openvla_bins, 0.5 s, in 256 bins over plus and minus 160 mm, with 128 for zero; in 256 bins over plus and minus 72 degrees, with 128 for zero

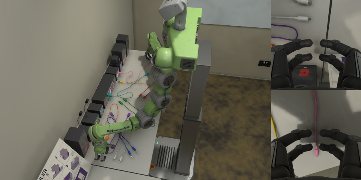R 153 -283 2262, 4 72 70, -76 -43 48, 15, tips 19 -15 131, 18 15 130, -18 15 131, -18 -16 131. L -202 410 1493, 4 71 70, -23 69 -69, 14, tips 18 15 131, 18 -15 130, -18 -15 131, -18 15 131. Base. Camera 2249, -4 -72 -70

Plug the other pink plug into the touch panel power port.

137 132 148 128 127 127 30 128 128 128 128 128 128 128 128 128 128 128 128 128 128 128 128 128 128 30 128 128 128 128 128 128 128 128 128 128 128 128 128 128 128
